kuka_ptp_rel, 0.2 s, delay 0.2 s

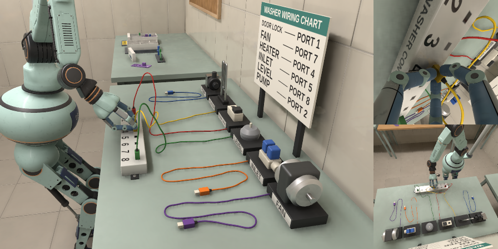R joints 66 30 124 92 45 -147, 302 -373 55, 68 -2 -73, 73 0 68, 10, tips 0 -7 143, 14 8 145, -13 8 145. Torso joints 260. Base. Camera 313 -1347 536, 16 88 -45, 98 -18 0

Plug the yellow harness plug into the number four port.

PTP_REL {A1 0.09, A2 -0.61, A3 0.16, A4 -0.50, A5 0.04, A6 0.60}
GRIP(0.0)
SET_thumb({thumb_x 0.0, thumb_y 4.5, thumb_z -3.1})
SET_index({index_x 2.9, index_y -2.6, index_z 1.3})
SET_middle({middle_x -2.5, middle_y -3.3, middle_z 1.0})
